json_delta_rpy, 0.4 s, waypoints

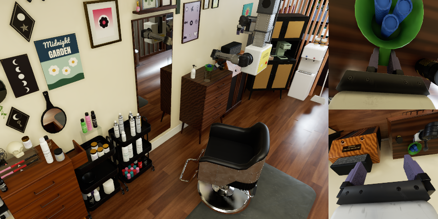R 415 -409 1420, 0 0 -100, 0 100 0, 94. L 546 -128 987, 56 -2 -83, -3 -100 0, 23. Base. Camera -822 2398 2163, 56 -62 -55, -74 -67 1

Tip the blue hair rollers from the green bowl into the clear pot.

{"right": {"position": {"x": 0.2, "y": 0.1, "z": 0.1}}, "left": {"position": {"x": -12.0, "y": 29.7, "z": 57.8}, "rotation": {"roll": -0.4, "pitch": -0.3, "yaw": 5.0}, "grip": 0.00}}
